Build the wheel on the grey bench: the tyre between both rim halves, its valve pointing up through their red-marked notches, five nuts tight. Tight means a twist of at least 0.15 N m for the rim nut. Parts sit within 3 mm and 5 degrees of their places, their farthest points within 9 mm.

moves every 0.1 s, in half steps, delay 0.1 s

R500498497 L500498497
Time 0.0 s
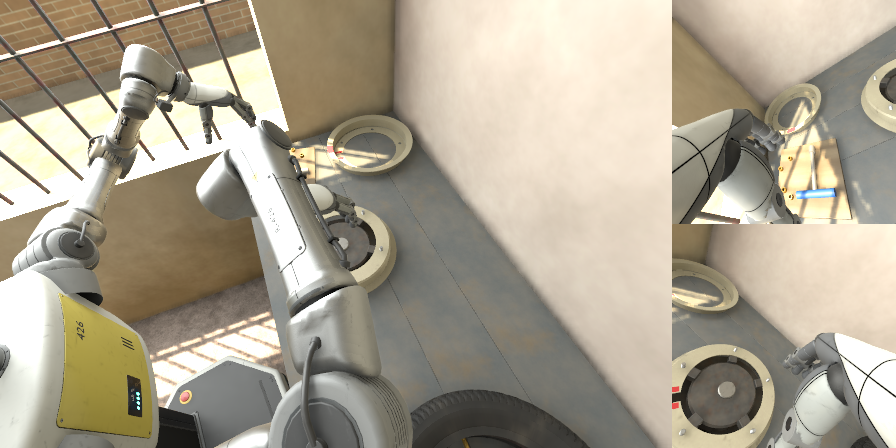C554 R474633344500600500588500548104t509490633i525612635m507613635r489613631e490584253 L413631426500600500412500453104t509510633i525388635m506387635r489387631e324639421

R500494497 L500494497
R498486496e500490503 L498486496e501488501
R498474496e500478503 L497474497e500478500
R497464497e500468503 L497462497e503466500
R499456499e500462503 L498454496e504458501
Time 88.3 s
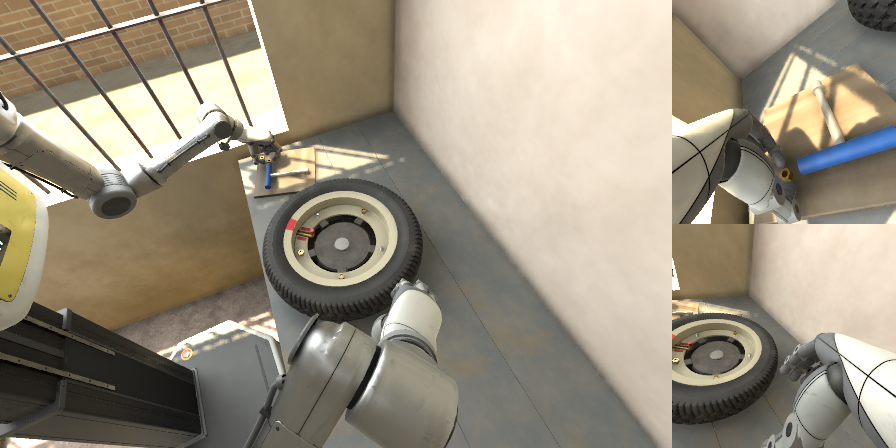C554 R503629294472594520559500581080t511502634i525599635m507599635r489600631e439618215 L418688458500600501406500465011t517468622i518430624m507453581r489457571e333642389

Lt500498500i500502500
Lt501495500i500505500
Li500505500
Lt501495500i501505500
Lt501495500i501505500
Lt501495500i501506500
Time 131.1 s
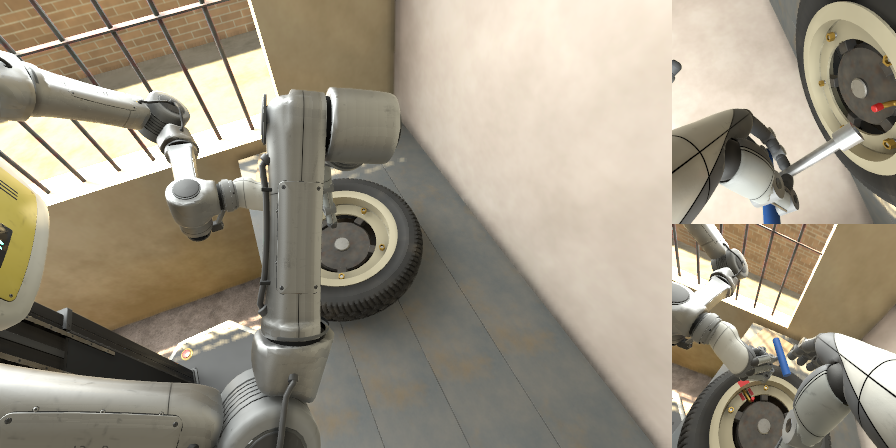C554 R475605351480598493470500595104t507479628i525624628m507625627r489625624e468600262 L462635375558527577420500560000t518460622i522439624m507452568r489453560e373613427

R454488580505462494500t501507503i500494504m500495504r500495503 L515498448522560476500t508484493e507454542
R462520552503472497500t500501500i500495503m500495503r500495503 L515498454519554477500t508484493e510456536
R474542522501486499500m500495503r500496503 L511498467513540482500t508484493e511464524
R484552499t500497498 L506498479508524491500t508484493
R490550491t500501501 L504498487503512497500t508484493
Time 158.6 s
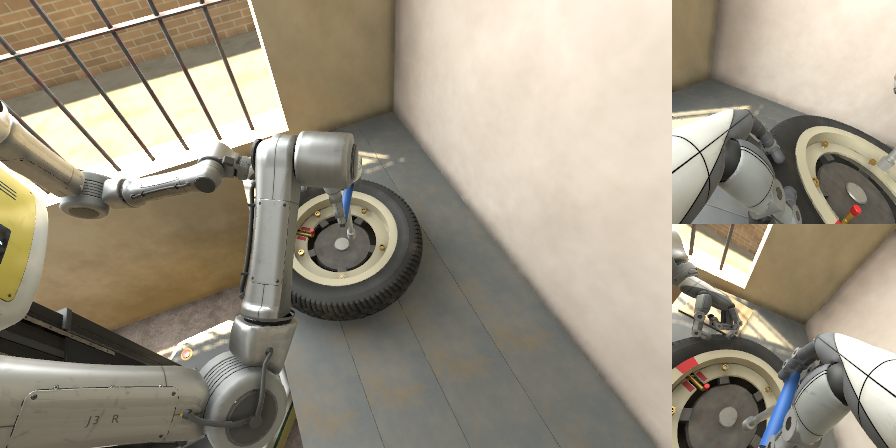C554 R487630365499600498513502599088t509495634i525590637m506609635r489597631e453617270 L452666396556559441427500431019t516474622i518425623m507453580r489456571e320641388

R528500597t497514502e523456576
R525508585501502499500t497514502e532448554
R521516569t497514502e533448536 Lt500502502
R514522538t497514502m501486501e516472518
R506524511t497514502
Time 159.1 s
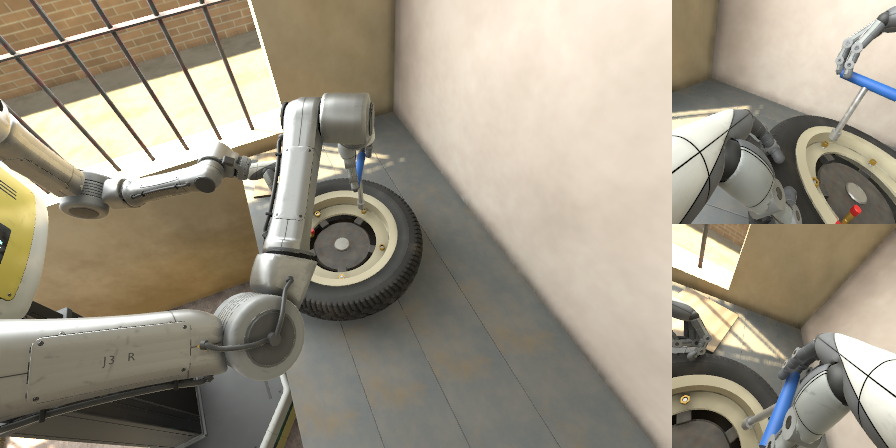C554 R494634386499600498514503599088t510496635i525590637m507609635r489597631e459605284 L452666396556558441427500431019t516474622i518425623m507453580r489456571e320641388

R499516499t497513501
Rt497513501
Rt497513501m499485500
Rt497513502
R501498499t497513502r499499500
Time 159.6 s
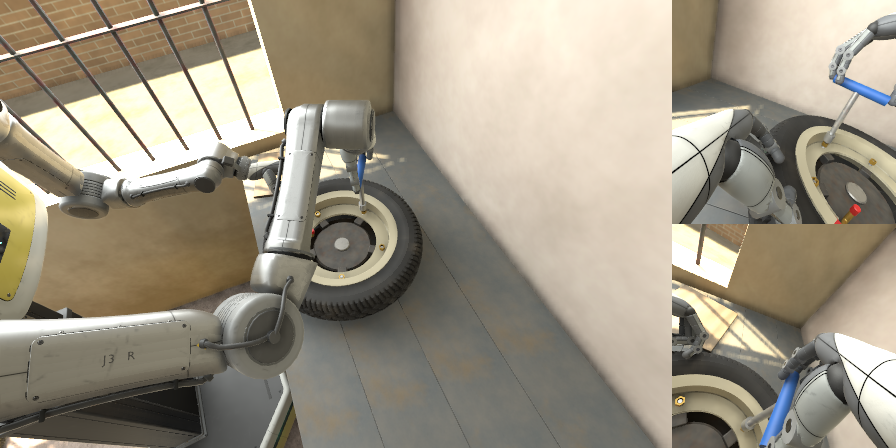C554 R494636386500600499514502599088t510496634i525590637m507609635r489597631e459606284 L452666396556558441427500431018t516473622i518425623m507453580r489456571e320641388

R503502497500496500500t497513502
R501506496500490500500t497513501
R500506497t497513501
R501504499t497513501
R500502500t497513502
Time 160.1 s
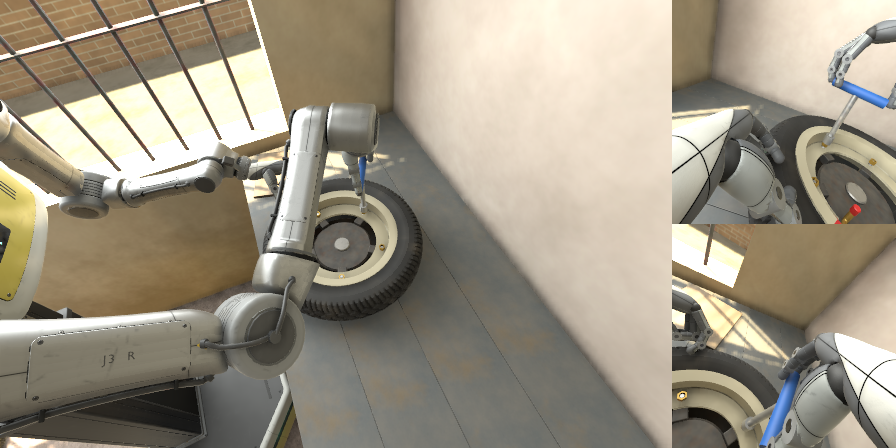C554 R494638386500600498510502600088t510496634i525590637m507609635r488597631e459606284 L452666396556558441427500431018t516473622i518425623m507453580r489456571e320641388

Rt497514501
R501500499500502500500t497514501
R503500497t497514501
R497500494500504500500t497514502
R491500495500504500500t497514502
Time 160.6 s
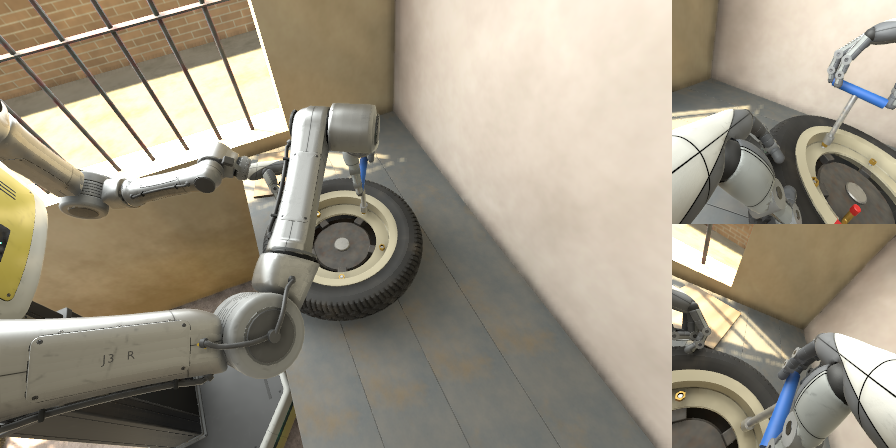C554 R494638385500600498511502599088t510496634i525590637m507608635r488597631e459606283 L452666396556558441427500431018t516473622i518425623m507453580r489456571e320641388

R492500500500504500500t496514502 Lt500503501
R497500506500504500500t496514501
R507502504500504500500t496514501 Lt499504501
R513502498500504500500t496514501
R508498491500504500500t496514502
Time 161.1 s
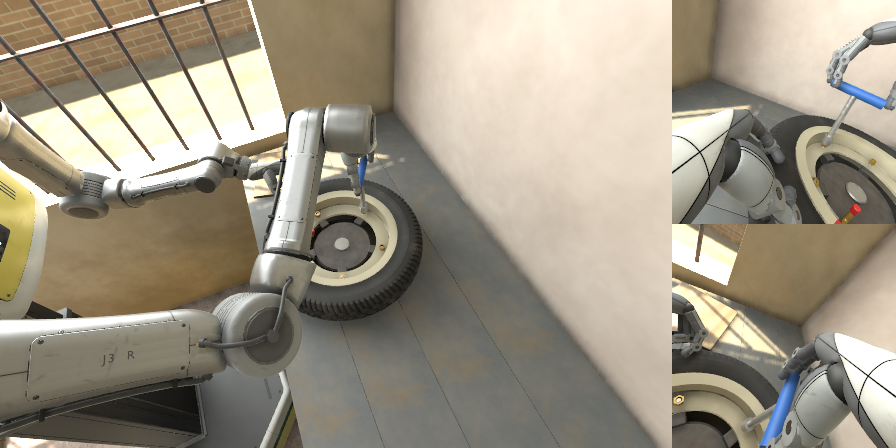C554 R495639386499600498516502599088t510495634i525590637m507608635r488597631e458606284 L452666396556558441427500431019t516474621i518425623m507453580r489456571e320641388

R495494487501504499500t496514502
R486496495501504499500t496514502
R483496504500504500500t496513501m501485500
R496496510499504501500t496513501e505492510 Lt500502502
R512498508t496513501e514482508
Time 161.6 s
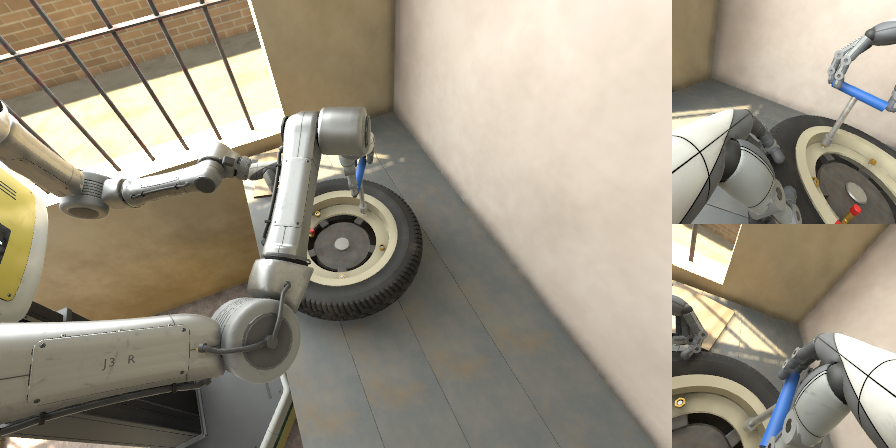C554 R494639386499600499519502598088t509495634i525590637m508608635r488597631e457608283 L452666396556558441427500431018t516473621i518425623m507453580r489456571e320641388

R511500500499502499500t496514501e510488501
R500504492t496515502e501500493
Rt496514502
R497500494t496514502
Rt496514501m499486500
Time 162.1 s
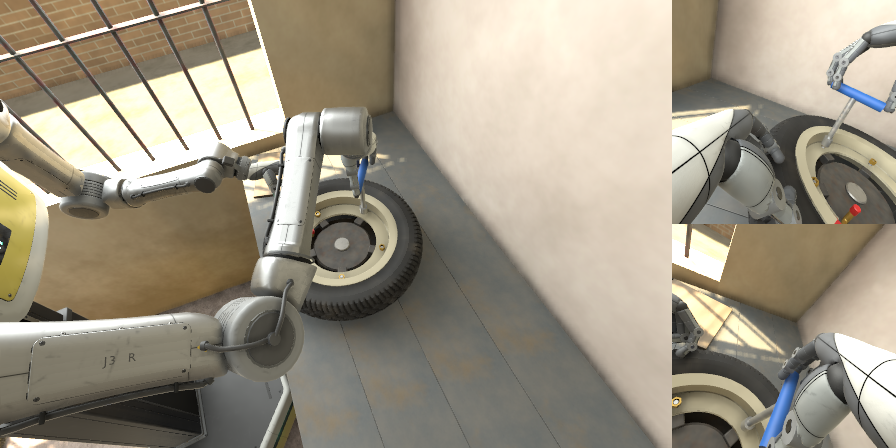C554 R494640386500600498520502598088t509495634i525590637m508608635r488597631e459607283 L452666396556558441427500431018t516473622i518425623m507453580r489456571e320641388

Rt496514501
Rt496513501
R500504497t496513502
R500510500t497510502m500489501
R500508506500500500500t499503501m500496501
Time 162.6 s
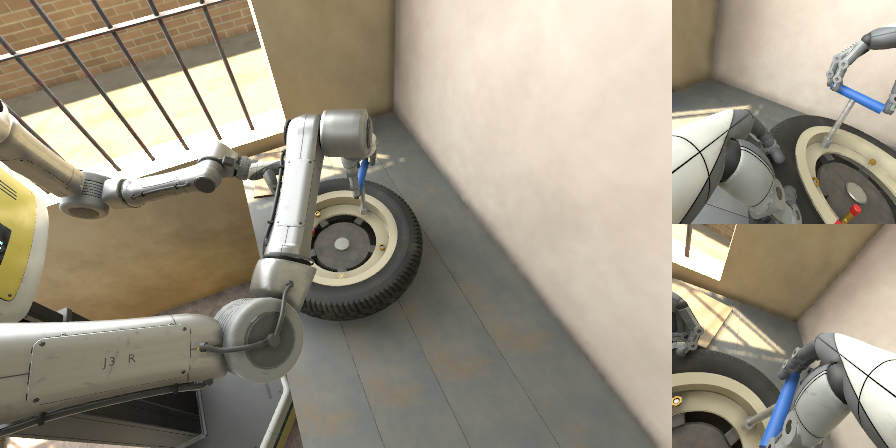C554 R494641386500600498520502598089t509494634i525590637m507608636r488597631e458607283 L452666396556559441427500431018t516473622i518425623m507453580r489456571e320641388

R500500508t500501500m500501500
R500500506t500501500i500501500r500501500
Rt500501500i500502500m500502499r500502500
Rm500501500
R503500497t500498500i500504500m500503500r500504500
R518504492t499493498i500510500m500506498r500508500
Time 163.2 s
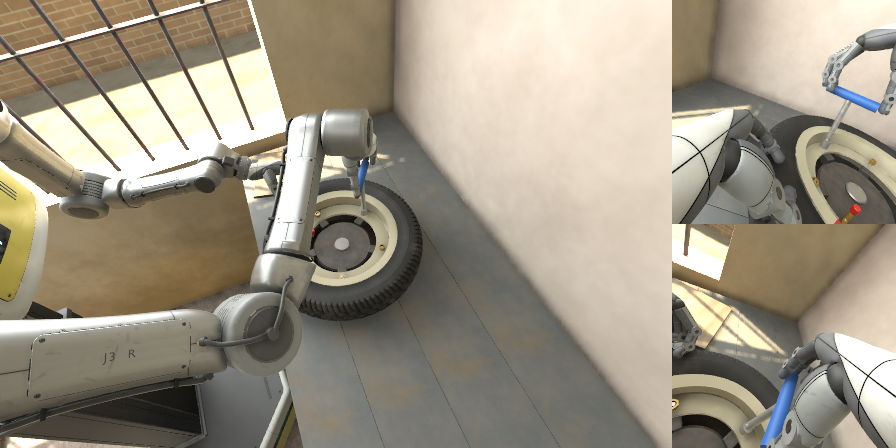C554 R494641387500600498520502598092t509493634i525592637m507611635r488598631e458607284 L452666396556558441427500431018t516473622i518425623m507453580r489456571e320641388

R534510493t499490496i500518499m500508496r500513500
R529510519503500500500t499492496i500521496r500515498
R514508540t500497498i500515495m499502499
R490504532501504499500i500505498
R465500514501508499500t500502501i500504498m500498501e494508497
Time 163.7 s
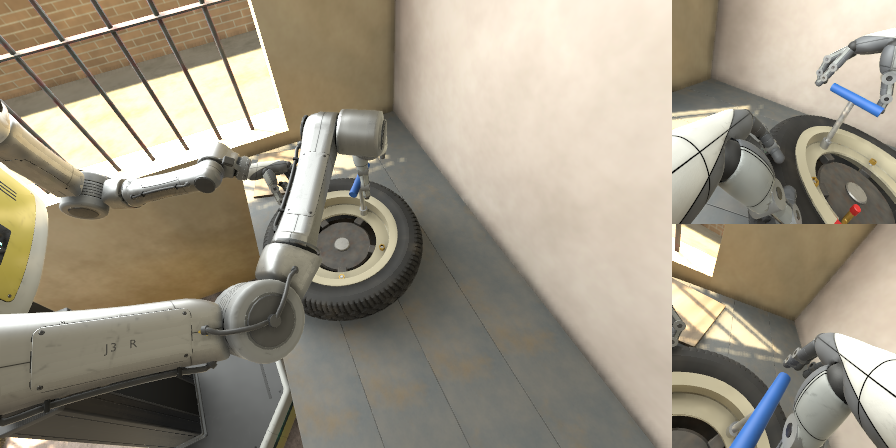C554 R499644392500600499521501598104t508484630i525614634m506619632r488617629e458604290 L452666396556558441427500431018t516474622i518425623m507453580r489456571e320641388

R447498522501510499500m500498501e494506500
R445498545501510499500e484500532
R473500570500510500500
R512500579500508500500t500502501
R551500560500508500500 Lt499504502
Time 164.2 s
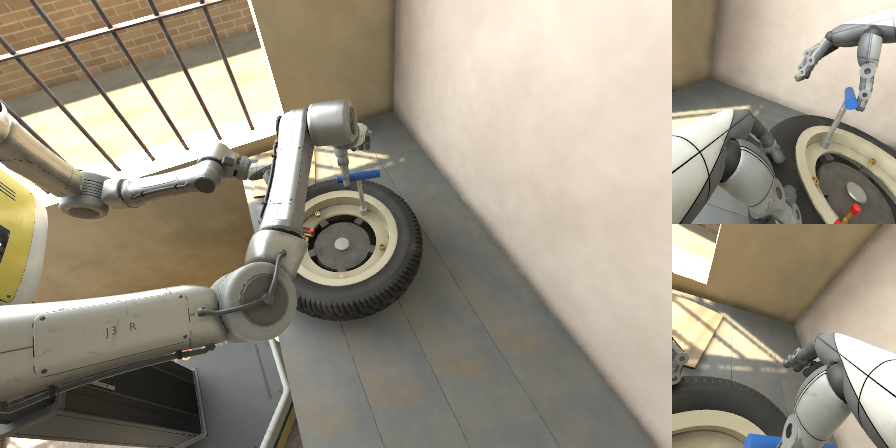C554 R491644404500600499529501596104t508484630i524613635m506617633r488617629e455600301 L452666395556559441427500431018t516473622i518425623m507453580r489456571e320641388

R579498527501510499500
R583496481503510497500t500503500
R570496442501508499500
R531498420501506499500
R488498418
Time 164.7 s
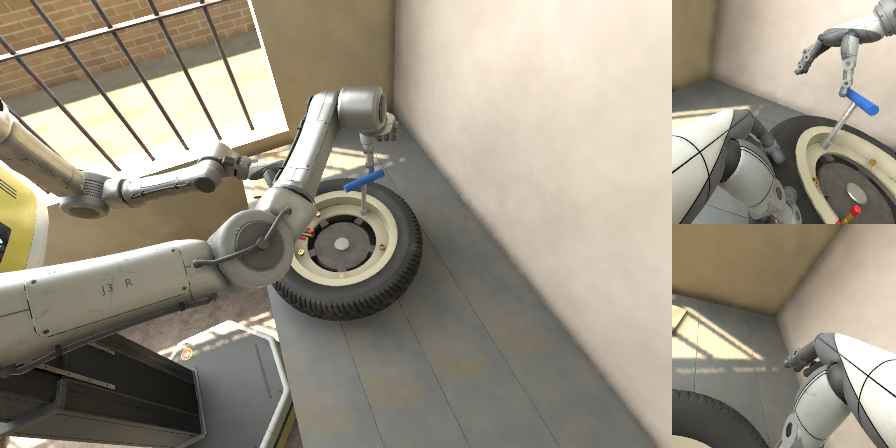C554 R508644401501600500537500593104t509488631i524613635m506617633r488617629e459596300 L452666396556558441427500431019t516474622i518425623m507453580r489456571e320641388

R447500440t500498500
R421500473t500497499
R420500519t500497499
R440500556
R479500579t500498500
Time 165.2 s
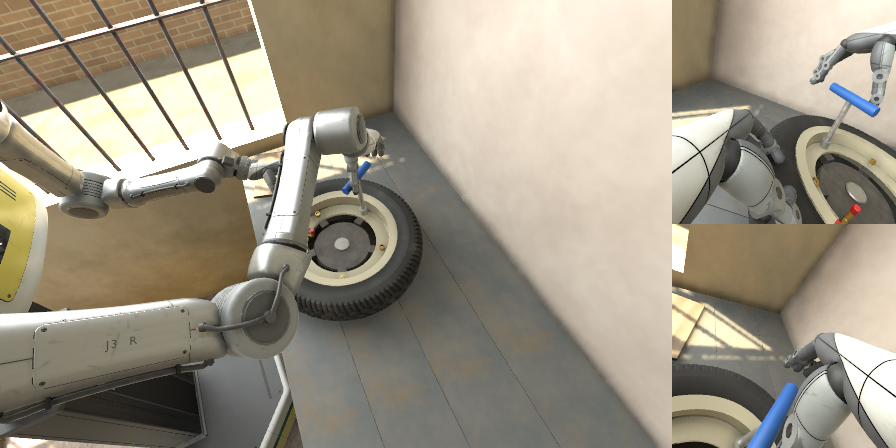C554 R493644397501600500537499593104t508486630i524613635m506617633r488617629e454606293 L452666396556559441427500431018t516473622i518425623m507453580r489456571e320641388

R521500577
R557498550
R577496514t500502501
R575496469503500500500
R555496434
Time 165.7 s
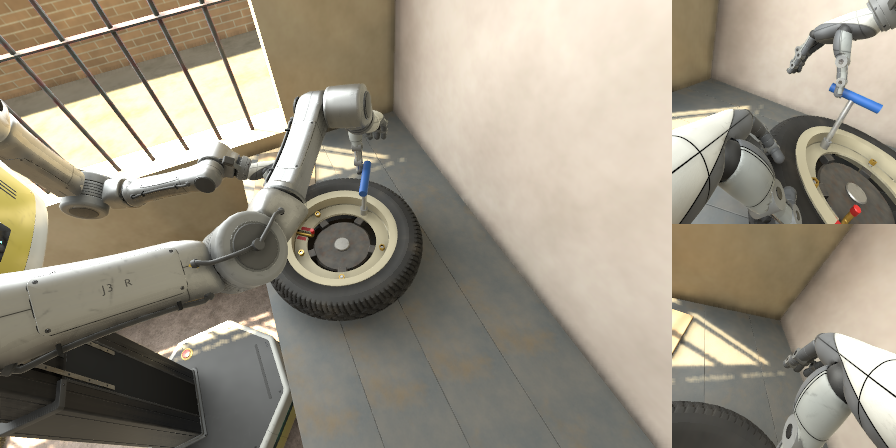C554 R504644409500600499537501593104t508485631i524613635m506617633r488617629e456593307 L452666396556558441427500431019t516474622i518425623m507453580r489456571e320641387

R514498417t500501500e528536417
R471500422
R437500450
R419500488t500498499
R426500533t500498499
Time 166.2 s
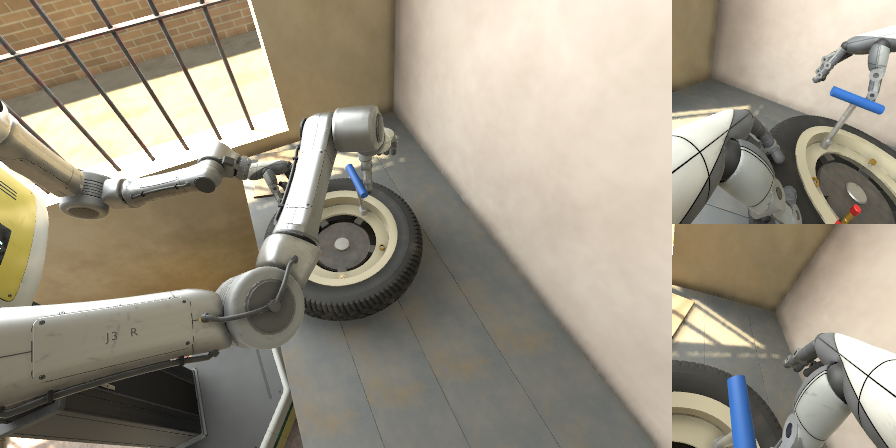C554 R498644393501600501537499593104t508487631i524613635m506617633r488617629e457606288 L452666396556559441427500431018t516473622i518425623m507453580r489456571e320641388

R450500566t500498499
R492498580
R534498572
R567498540
R582496500
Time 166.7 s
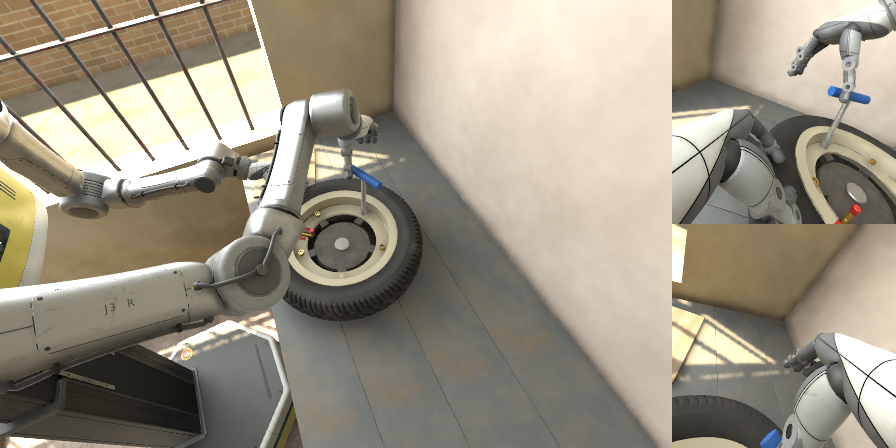C554 R499644410500600499537501593104t508485630i524613635m506617633r488617629e454596307 L452666396556558441427500431019t516474622i518425623m507453580r489456571e320641388

R569496455t500501501
R542496425
R498500417
R459500429
R429500465
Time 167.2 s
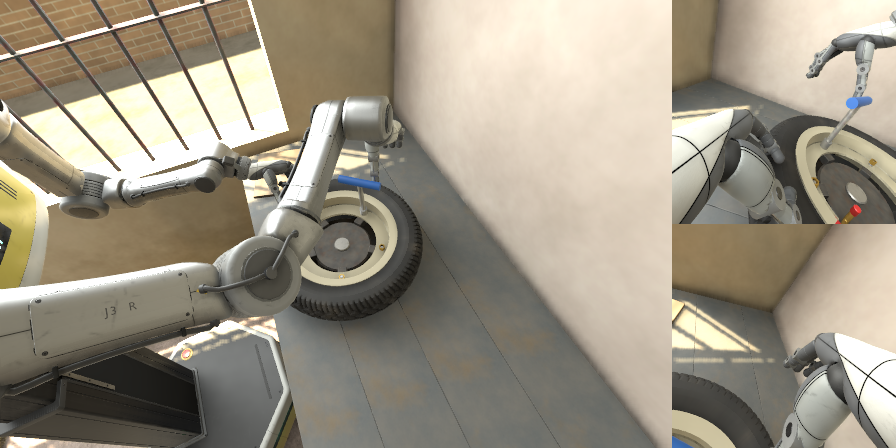C554 R506644396501600500537499593104t508487631i524613635m506617633r488617629e458602291 L452666396556559441427500431018t516474622i518425623m507453580r489456571e320641388

R417500505e482530487
R433500547t500499499
R459500571t500499499
R490498567
R512498546
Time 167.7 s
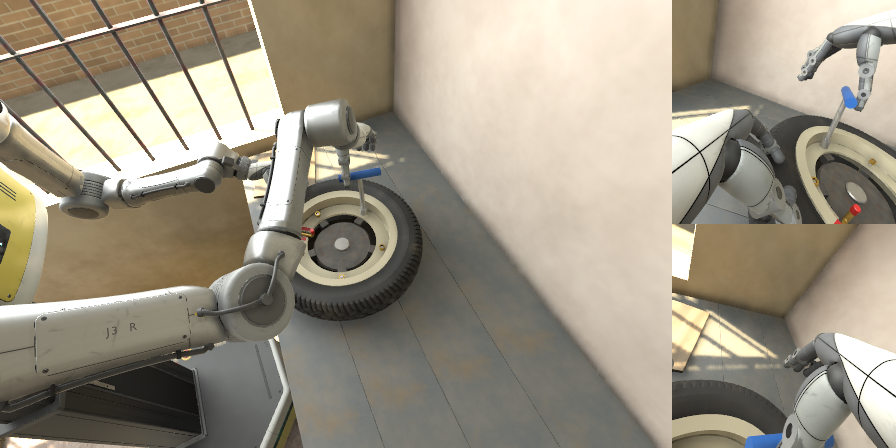C554 R491644405500600500537500593104t508485630i524613635m506617633r488617629e454603299 L452666396556558441427500431018t516474622i518425623m507453580r489456571e320641388

R514498521
R504498504
Rt500501501
hold
R504498498
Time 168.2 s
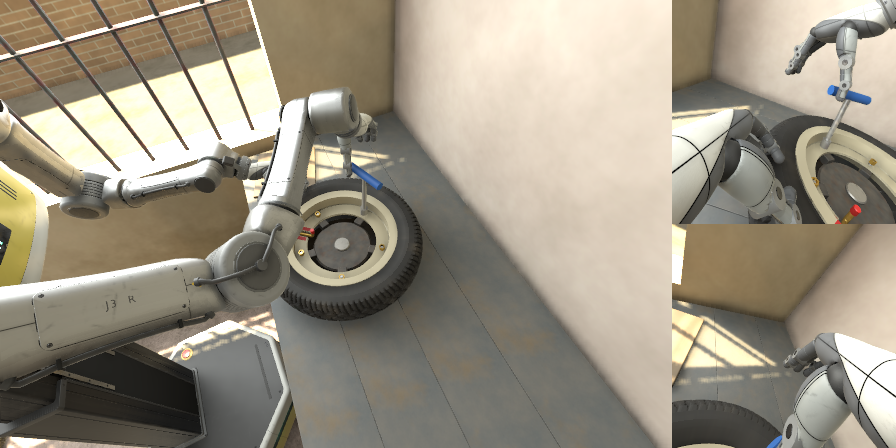C554 R493644408500600500537500593104t508485630i524613635m506617633r488617629e453601303 L452666396556558441427500431018t516473622i518425623m507453580r489456571e320641388

R529498510t500501500
R556498516
R566498499t500501500
R561498478
R540498477
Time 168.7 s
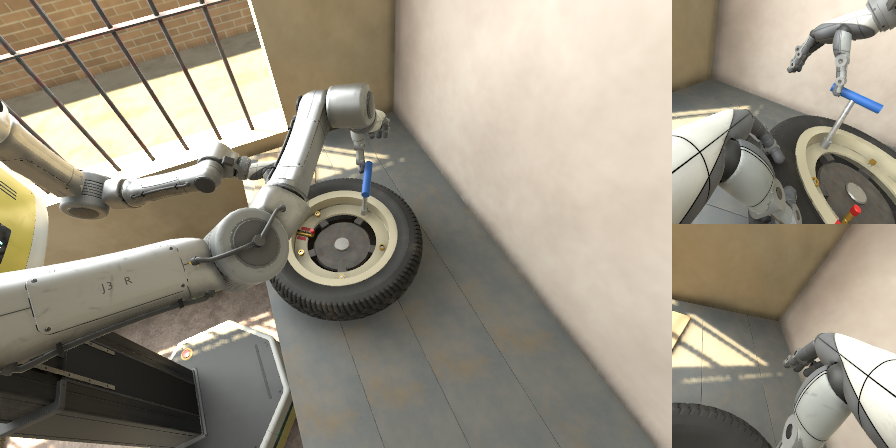C554 R505644409500600500537500593104t508486631i524613635m506617633r488617629e456593308 L452666396556558441427500431018t516474622i518425623m507453580r489456571e320641387

R518498487t500501500
hold
Rt500497499
R500498494t499495499
R480496506 Lt499504501
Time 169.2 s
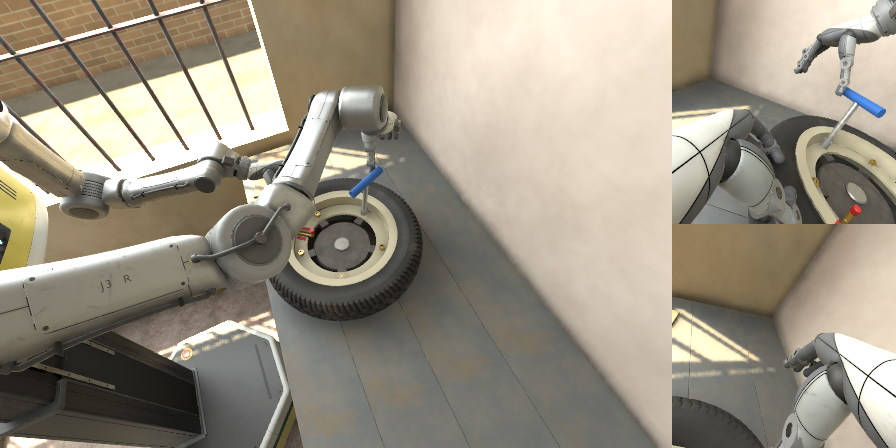C554 R507644408500600500538500592104t509489632i524613635m506617633r488617629e456593308 L452666396556558441427500431018t516474622i518425623m507453580r489456571e320641387

R460492517t499494498
R457472514500500500500
R467456497500506500500t500500499
R476462459500514500500t500502501
R477478424499522501500e513546427
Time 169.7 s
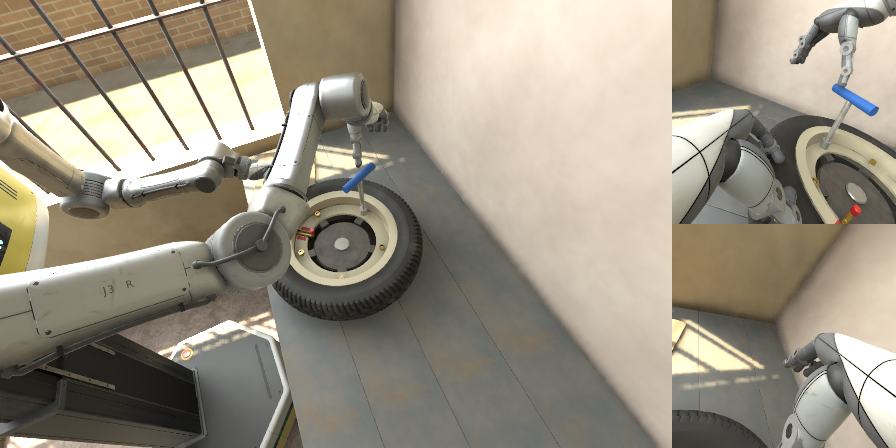C554 R498637405501600500545499589104t508485630i524613635m506617633r488617629e456597303 L452666396556558441427500431019t516474621i518425623m507453580r489456571e320641388

R479490405499526501500e525538406
R482498404499526501500e526526407 Lt500503502
R486502427499520501500e513520433
R490502455499512501500
R495502479
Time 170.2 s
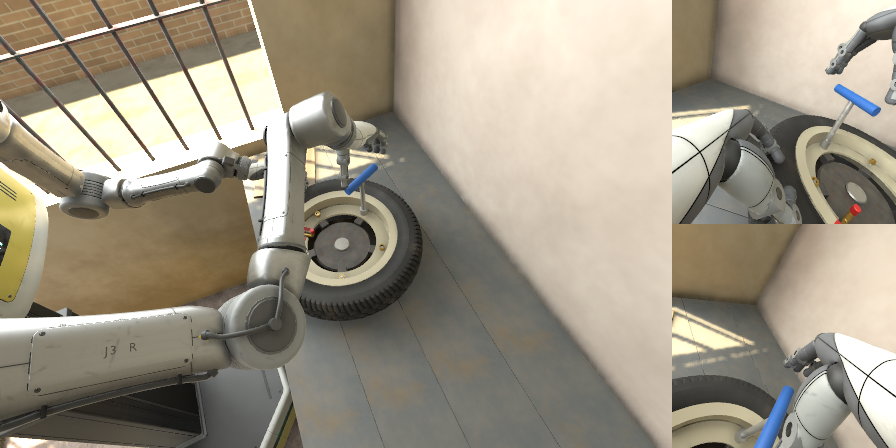C554 R494636388501600500560499580104t508486631i524613635m506617633r488617629e459606283 L452666396556559441427500431018t516473622i518425623m507453580r489456571e320641388

hold
hold
hold
R499508499500508500500
R499520499500516500500 Lt500503502
